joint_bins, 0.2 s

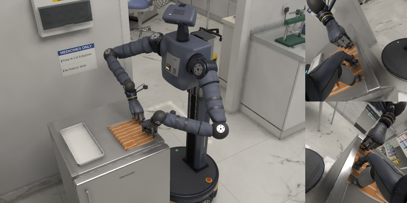R joints 68 42 -103 123 57 -39 6, 345 -26 15, 0 1 -100, 14 99 1, 27, tips 15 23 124, 24 64 125, 6 66 125, -10 40 66, -21 39 59. L joints 18 46 -38 120 73 -72 -44, 359 130 15, 0 -1 -100, 0 100 -1, 25, tips 15 -25 125, 24 -67 125, 6 -64 125, -10 -40 66, -22 -40 59. Torso joints 738. Base. Camera 1098 1313 1174, -45 -70 -55, -83 55 -3

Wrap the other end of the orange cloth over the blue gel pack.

128 126 129 127 127 127 129 50 128 129 128 128 126 128 128 126 128 128 128 128 128 128 128 129 126 127 128 127 128 129 45 128 125 128 128 130 128 128 131 128 128 128 128 128 128 128 128 128 128 128
